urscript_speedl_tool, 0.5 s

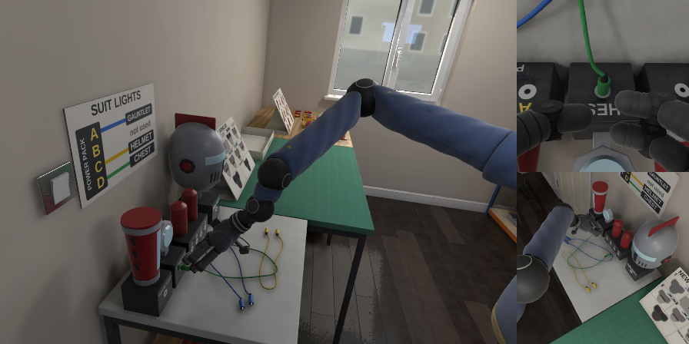R -146 623 738, -69 72 4, -16 -9 -98, 16, tips 0 -20 158, 15 19 160, -15 17 160. Base. Camera 707, 3 41 91, 100 -8 0

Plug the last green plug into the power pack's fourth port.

speedl(in_tool([0.006, -0.044, -0.005, 0.04, 0.05, 0.04]), a=5)
rq_move(228)
set_thumb([0.000, 0.000, 0.000])
set_index([0.000, 0.000, 0.000])
set_middle([0.000, 0.000, 0.000])
set_base([0.000, 0.000, -0.002])
